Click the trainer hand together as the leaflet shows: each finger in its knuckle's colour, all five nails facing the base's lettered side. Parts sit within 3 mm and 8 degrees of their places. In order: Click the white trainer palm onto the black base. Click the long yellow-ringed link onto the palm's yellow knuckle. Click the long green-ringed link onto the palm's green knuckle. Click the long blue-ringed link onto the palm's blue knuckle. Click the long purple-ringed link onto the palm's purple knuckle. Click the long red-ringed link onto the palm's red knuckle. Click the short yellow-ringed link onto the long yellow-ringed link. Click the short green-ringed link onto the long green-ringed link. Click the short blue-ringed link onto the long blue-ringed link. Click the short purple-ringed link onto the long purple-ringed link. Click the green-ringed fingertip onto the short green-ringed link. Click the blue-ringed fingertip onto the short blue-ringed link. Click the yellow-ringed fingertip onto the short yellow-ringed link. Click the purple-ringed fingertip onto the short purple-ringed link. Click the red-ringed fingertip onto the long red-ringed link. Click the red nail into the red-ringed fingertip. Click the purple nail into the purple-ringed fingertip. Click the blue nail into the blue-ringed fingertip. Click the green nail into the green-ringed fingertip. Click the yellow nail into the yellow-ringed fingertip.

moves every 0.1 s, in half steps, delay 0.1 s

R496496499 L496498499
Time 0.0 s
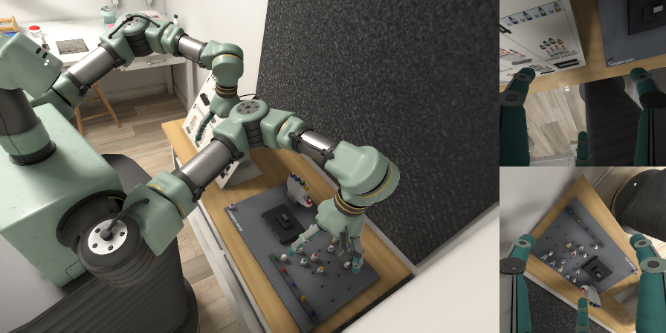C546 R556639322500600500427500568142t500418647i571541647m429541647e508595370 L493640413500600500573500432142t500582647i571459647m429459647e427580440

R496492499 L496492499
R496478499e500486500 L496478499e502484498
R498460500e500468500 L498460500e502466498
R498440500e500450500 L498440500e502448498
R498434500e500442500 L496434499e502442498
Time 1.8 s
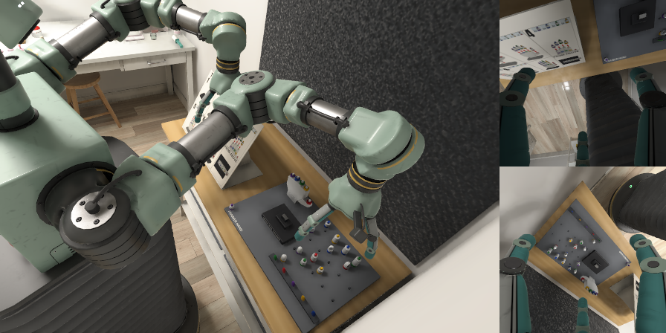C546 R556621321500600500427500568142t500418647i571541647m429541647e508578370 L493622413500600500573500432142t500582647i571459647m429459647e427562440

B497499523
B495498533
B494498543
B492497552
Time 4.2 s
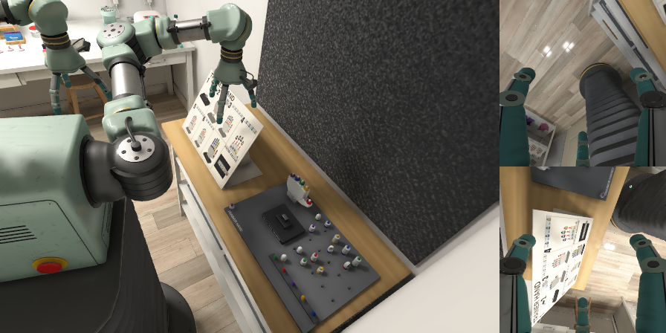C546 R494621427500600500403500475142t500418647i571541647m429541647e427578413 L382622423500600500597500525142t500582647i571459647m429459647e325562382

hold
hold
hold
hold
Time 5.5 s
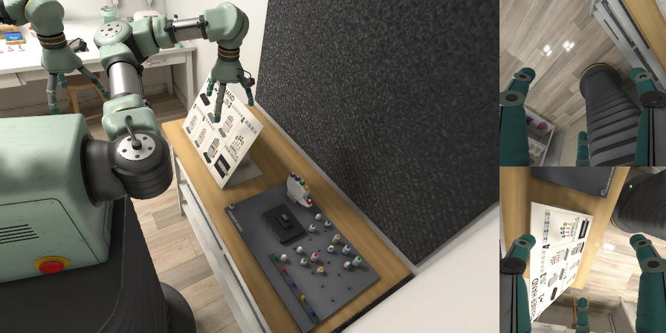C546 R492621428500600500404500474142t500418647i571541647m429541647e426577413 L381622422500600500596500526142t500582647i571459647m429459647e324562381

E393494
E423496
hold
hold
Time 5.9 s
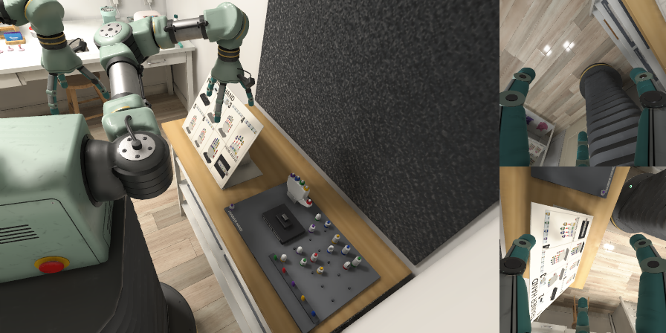C546 R492621428500600500404500474142t500418647i571541647m429541647e426577413 L381622422500600500596500526142t500582647i571459647m429459647e324562381

hold
hold
hold
hold
R500498493500502500500t500501500i499500500m501500500
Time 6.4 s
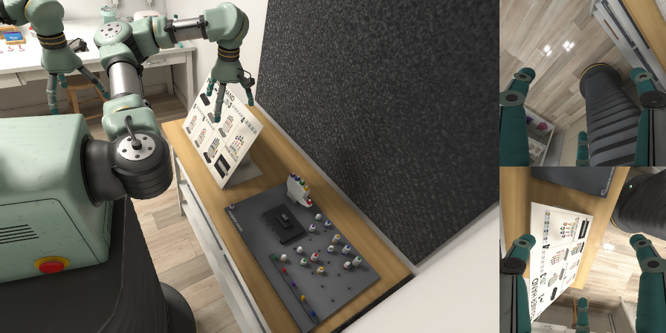C546 R492621428500600500404500474142t500418647i571541647m429541647e426577413 L381622422500600500596500526142t500582647i571459647m429459647e324562381

R509506475500516500500t500509500i492496500m508496500
R521518452500532500500t500512500i490494500m510494500
R535530423500552500500t500511500i491494500m509494500
R544538405500564500500t500508499i491495499m509495499
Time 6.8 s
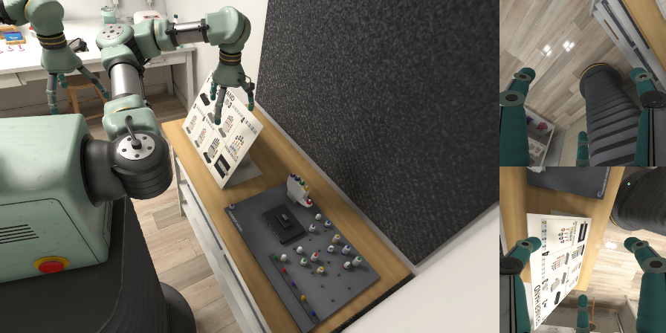C546 R494623424500600500401500484128t500428647i562536647m438536647e427579414 L381622422500600500596500526142t500582647i571459647m429459647e324562381

R549544394500572500500t500506500i497498500m503498500
R551544390500574500500t500505500i497498500m503498500
R551546390500576500500t500498501i494497501m506497501
R551544390498576499500t500512502i475486500m525486500
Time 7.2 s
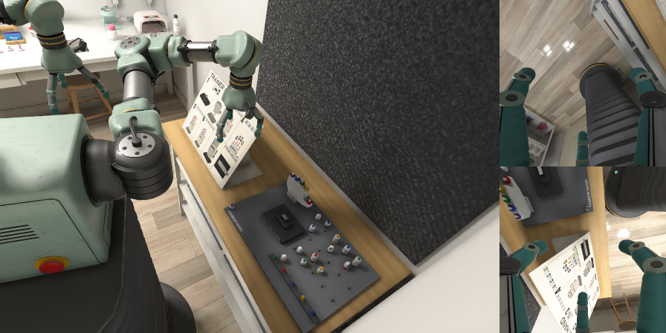C546 R503631407500600500403499525114t500435647i557533647m443533647e435586417 L381622422500600500596500526142t500582647i571459647m429459647e324562381

R551544390498574499500t500502500i499499500m501499500
R550544389498574499500t500515500i485491499m515491499
R550544389500574500500t500496498i512507499m488507499
R550546389500576500500
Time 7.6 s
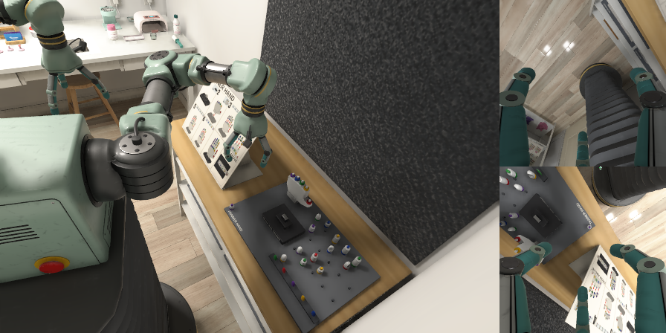C546 R512639389500600500423500564088t500444648i544525648m456525648e450594420 L381622422500600500596500526142t500582647i571459647m429459647e324562381

R551544390500576500500
R551544390498574499500i505503499m495503499
R549544391498574499500t500499500
R547544394498572499500
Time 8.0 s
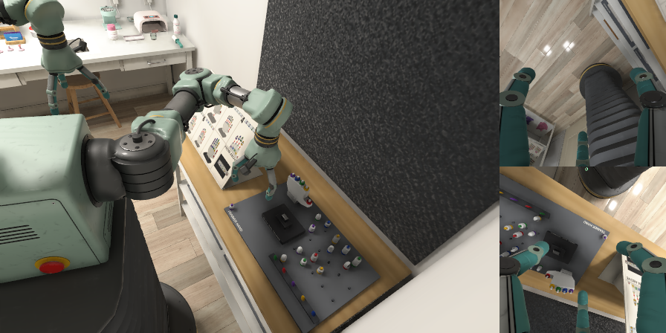C546 R521647371500600500458500591109t500437646i554531647m446531647e472604419 L381622422500600500596500526142t500582647i571459647m429459647e324562381

R541536407500564500500
R534528425501550498500e581552462
R521516452500530500500
hold
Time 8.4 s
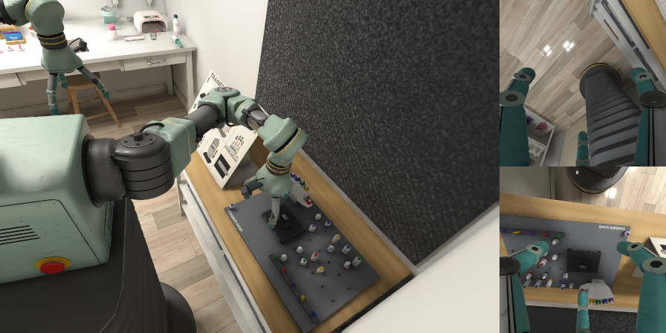C546 R528653356500600500492500600110t500437646i554531647m446531647e491612413 L381622422500600500596500526142t500582647i571459647m429459647e324562381

R500500493498504499500
R497496498
hold
hold
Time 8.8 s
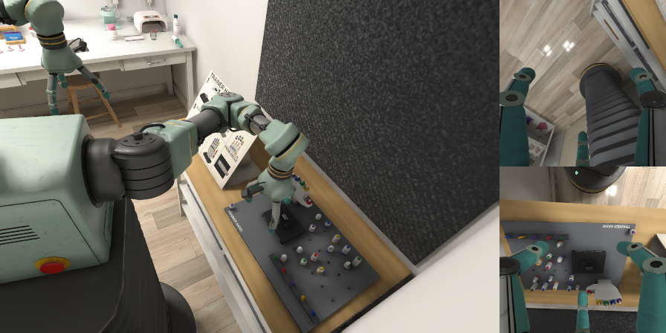C546 R528654354500600500496500600110t500437646i554531647m446532647e494615411 L381622422500600500596500526142t500582647i571459647m429459647e324562381

hold
hold
R499496494
hold
hold
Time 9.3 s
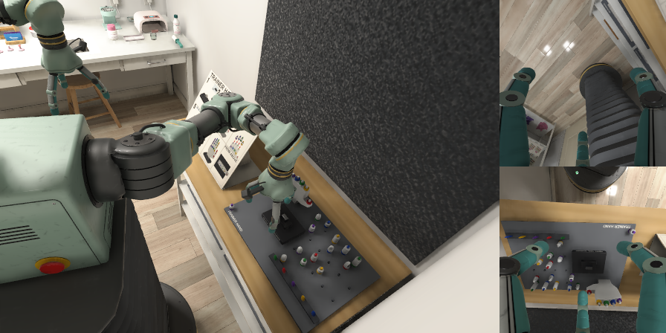C546 R528654354500600499496501600110t500437646i554531647m446532647e494615411 L381622422500600500596500526142t500582647i571459647m429459647e324562381

hold
hold
Re493478507
Re491452513
Re488432519
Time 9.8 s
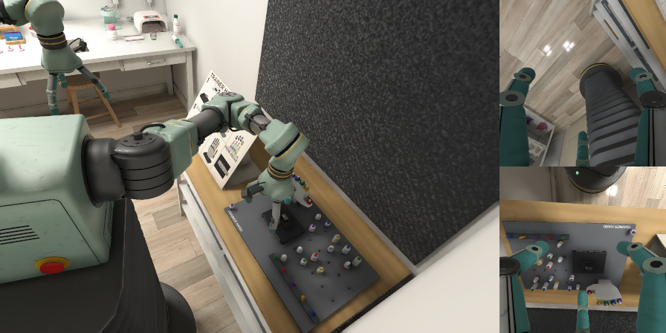C546 R528654354500600499496501600110t500437646i554531647m446532647e494614411 L381622422500600500596500526142t500582647i571459647m429459647e324562381

Re490424515
Re490422512
Re492416509
Re492412505
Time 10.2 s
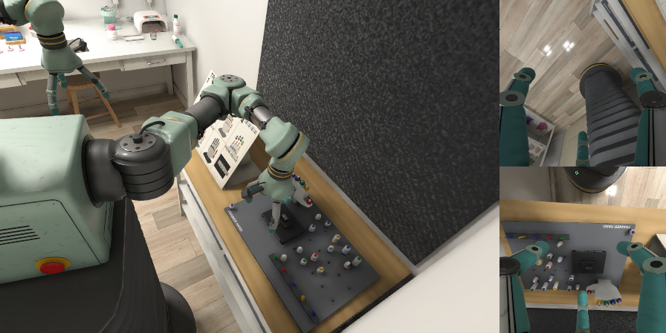C546 R528654354500600500495500600110t500437646i554532647m446532647e494602414 L381622422500600500596500526142t500582647i571459647m429459647e324563381

Re492410502
Re496408495
Re497404491
Re502402482
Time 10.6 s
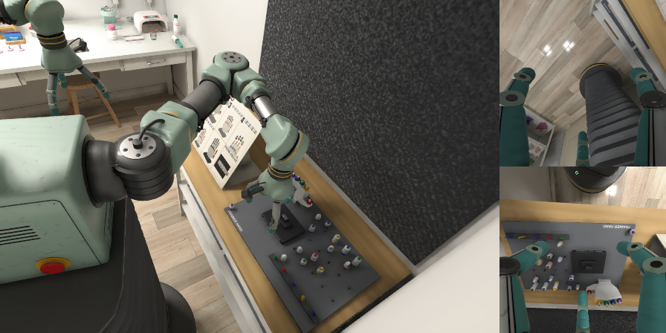C546 R528654354500600500496500600110t500437646i554532647m446532647e494586413 L381622422500600500596500526142t500582647i571459647m429459647e324562381

Re501408479
hold
R499496497500500500500
hold
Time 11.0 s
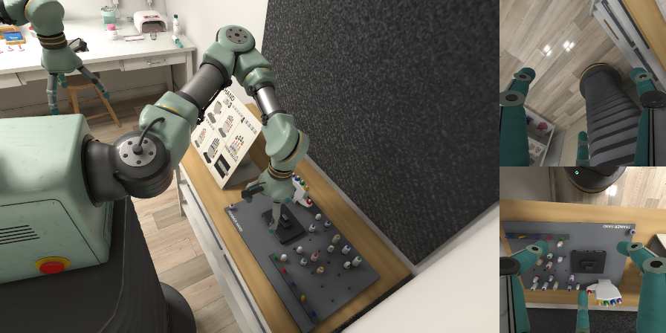C546 R528654354500600500496500600110t500437646i554532647m446532647e496570410 L381622422500600500596500526142t500582647i571459647m429459647e324562381

R498496499
hold
hold
R509500515500506500500t500504500i498499500m502499500
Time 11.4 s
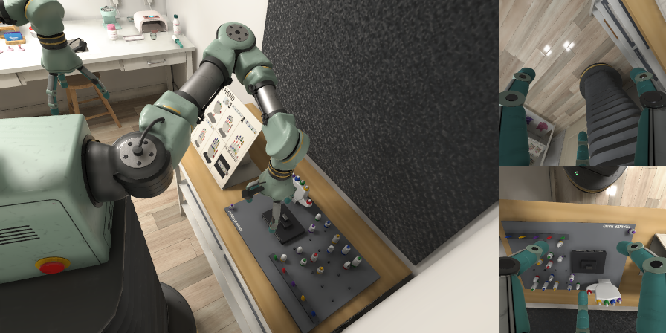C546 R528654354500600500496500600110t500437646i554532647m446532647e496570410 L381622422500600500596500526142t500582647i571459647m429459647e324562381

R524504540500514500500t500506500i496497500m504497500
R541512569500522500500m504497500
R552520588500526500500i496497500m504497500
R560526598503528499500i495498500m505498500e466550523
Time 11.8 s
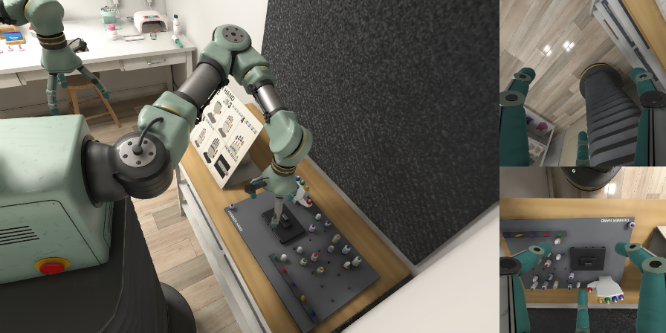C546 R533655361500600499504501600101t500442646i551529647m449529647e491575413 L381622422500600500596500526142t500582647i571459647m429459647e324562381

R563528602503530499500t500501500i495498500m505498500e474552519
R563528602503532499500t500502500
R561528601501532498500t500503500
R561528601501532498500t500504500
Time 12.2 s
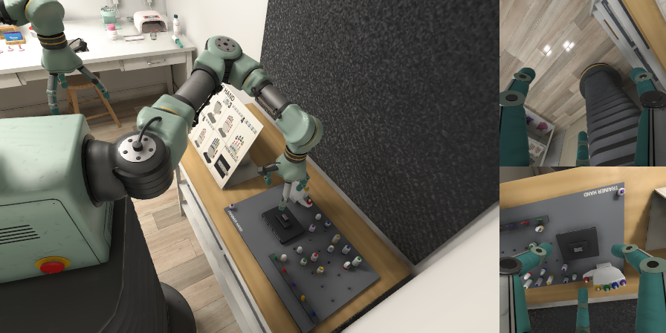C546 R542660377500600500519500598094t500443646i547527647m453527647e488581415 L381622422500600500596500526142t500582647i571459647m429459647e324562381

R560528603503530499500t500506500i490494499m510494499
R562528604503530499500t500501500i500499500m500499500
R560526598503530499500
R551526583501526498500
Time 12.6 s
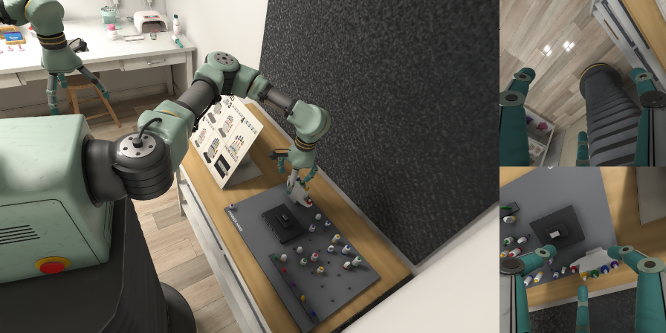C546 R553665395500600500536500593082t500449646i541524646m459524646e488591416 L381622422500600500596500526142t500582647i571459647m429459647e324562381

R539522561501520498500m498502500
R522514536503512499500i501501500m499501500
R509504515503506499500
hold
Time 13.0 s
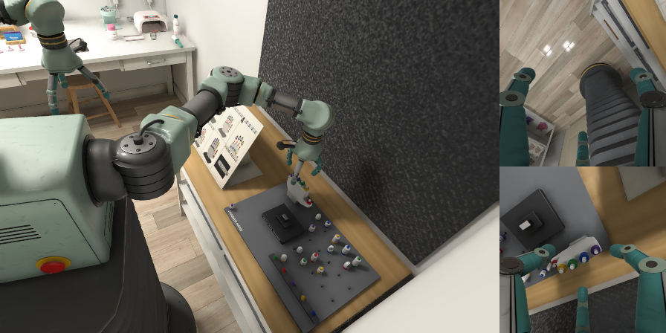C546 R560670407500600500548500588089t500447646i546526647m455526647e492599415 L381622422500600500596500526142t500582647i571459647m429459647e324562381

hold
hold
hold
R500518496t500505500i496498500m504497500
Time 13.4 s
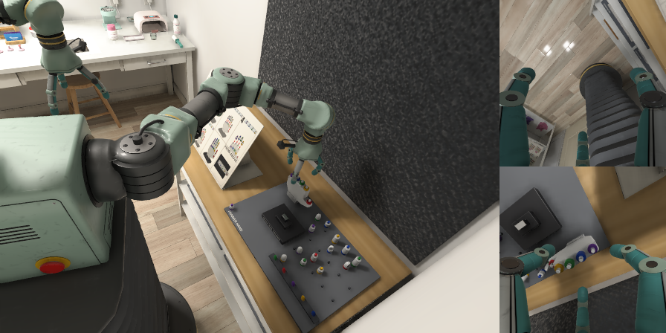C546 R560670408500600501549500587090t500447646i546526647m454526647e492599415 L381622422500600500596500526142t500582647i571459647m429459647e323562381

R499540494
R499556494t500505500i496498500m504498500e499546494
R499560494499498497500t500505500i496497500m505498500e499546494
R499554497t500505500i496497500m505498500
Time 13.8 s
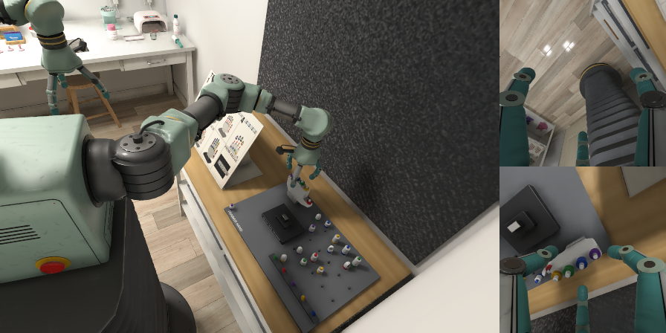C546 R561677407500600500549500587081t500452646i542524647m458524647e492604414 L381622422500600500596500526142t500582647i571459647m429459647e324562381

R498548496t500505500i496498500
R498530496t500505500i496498500m504497500
Rt500505500i496498500m504497500
Rt500505500i496498500m504497500
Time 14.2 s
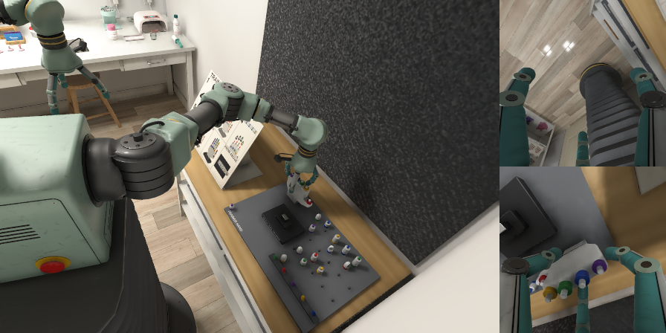C546 R561685407501600500548499588070t500458647i538522647m463522647e492610413 L381622422500600500596500526142t500582647i571459647m429459647e324562381

Rt500505500i496498500m504498500
Rt500505500i499500500m504498500
Rt500505500i501500500m504498500
Rt500505500m504497500
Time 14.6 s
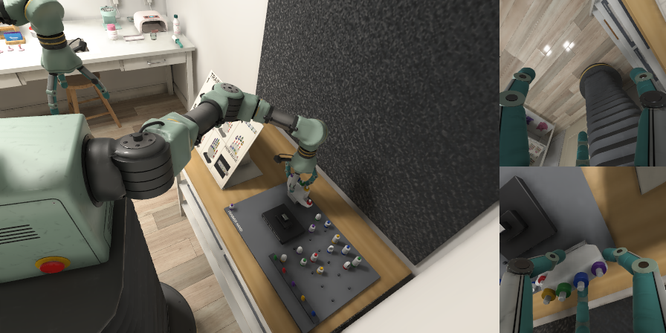C546 R561685407501600500548499588060t500464647i535521647m467519647e492610413 L381622422500600500596500526142t500582647i571459647m429459647e324562381

Rt500505500i501500500m504497500
Rt500505500m504497500
Rt500505500m505498500
Rt500505500m505498500
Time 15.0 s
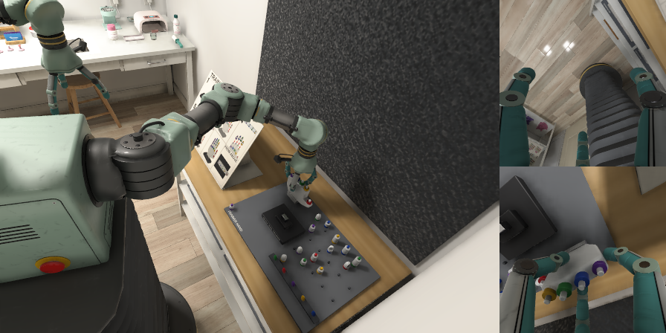C546 R561685407501600500548499588053t500470646i537521647m472516647e492610413 L381622422500600500596500526142t500582647i571459647m429459647e324562381

Rt500505500m505498500
Rt500505500m504497500
Rt500505500m504497500
Rt500505500m504497500
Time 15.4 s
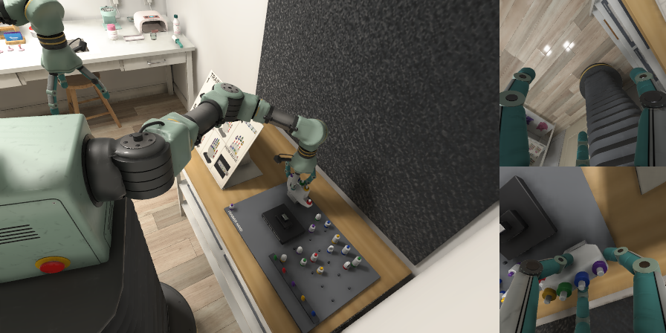C546 R561685407501600500548499588046t500476647i537521647m477513647e492610413 L381622422500600500596500526142t500582647i571459647m429459647e324562381

Rt500505500m505498500
Rt500499500m502499500
Rt500512494i482490495m516491492
Rt500525486i465480485m531482479
Rt500534478i456475474m539477466
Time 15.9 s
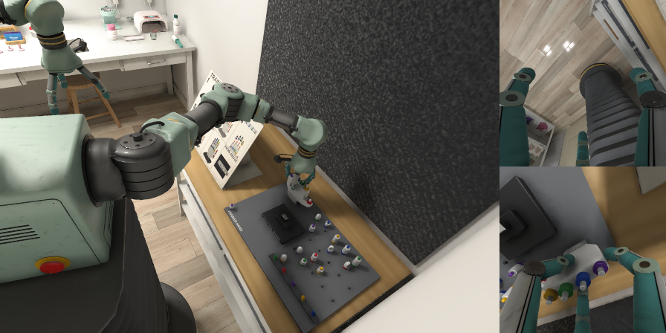C546 R561685407501600500548499588041t500478647i536520646m481512647e492610413 L381622422500600500596500526142t500582647i571459647m429459647e324562381

Ri459476476
Rm537477468
Ri461477477
Rm536476468
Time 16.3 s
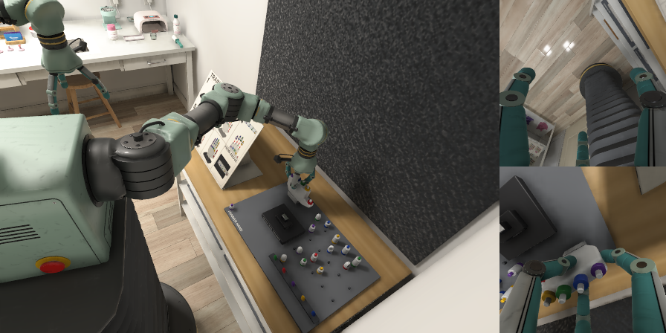C546 R561685407501600500548499588035t500481645i532518645m483512645e492610413 L381622422500600500596500526142t500582647i571459647m429459647e324562381

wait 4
R498494499
hold
Rm535475468
hold
hold
R497470498
R497444493
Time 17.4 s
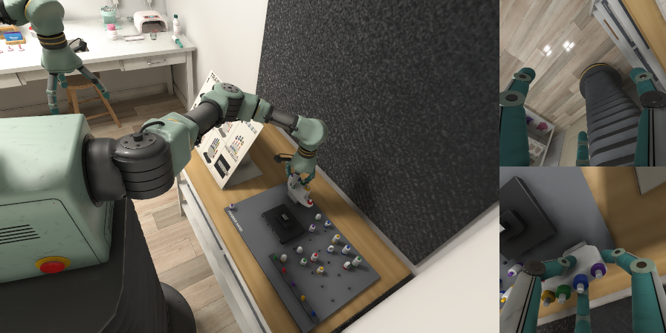C546 R561685407501600500548499588035t500481645i532518645m482511645e492610413 L381622422500600500596500526142t500582647i571459647m429459647e324562381

R490422472
R479420444
R467430415m535474468
R459446397
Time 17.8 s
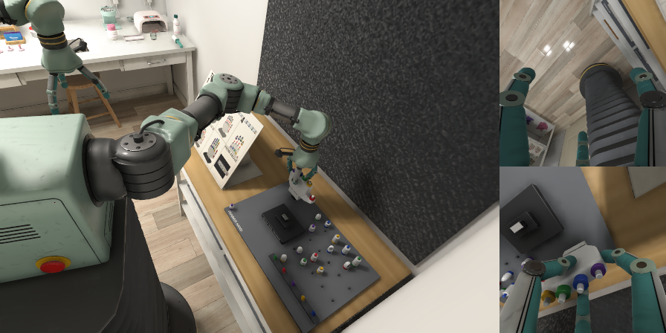C546 R560675404501600500548499588035t500481645i532518645m482511645e491602415 L381622422500600500596500526142t500582647i571459647m429459647e323562381

R457456389499502502500
R457464389e507454497
R463472402
R470482424
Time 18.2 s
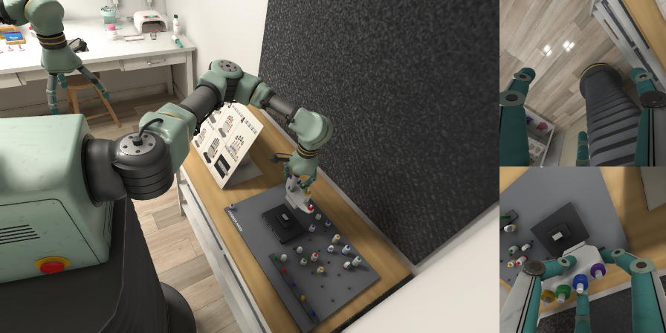C546 R553667387501600501549499587035t500481645i531519645m482510645e491594415 L381622422500600500596500526142t500582647i571459647m429459647e324562381

R481490452
hold
hold
hold
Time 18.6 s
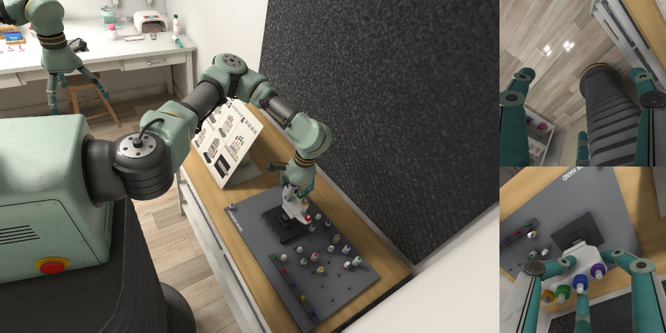C546 R549665377500600501549499587035t500481645i531519645m482510645e493590414 L381622422500600500596500526142t500582647i571459647m429459647e324562381

hold
hold
R494510498
R487526499499498497500
R483538501i463477478m535474467
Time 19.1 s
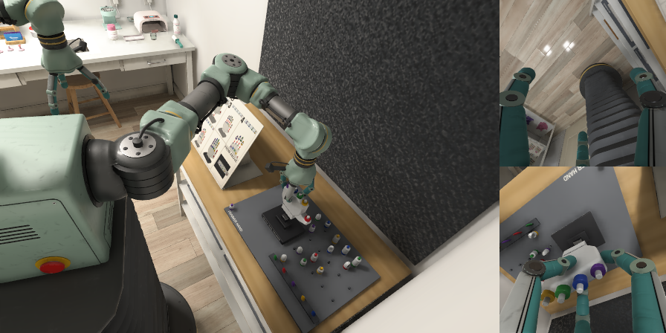C546 R549665377500600500549500587035t500481645i531519645m482510645e493590414 L381622422500600500596500526142t500582647i571459647m429459647e324562381

R484538499499498494500
R489524498
hold
R497500498
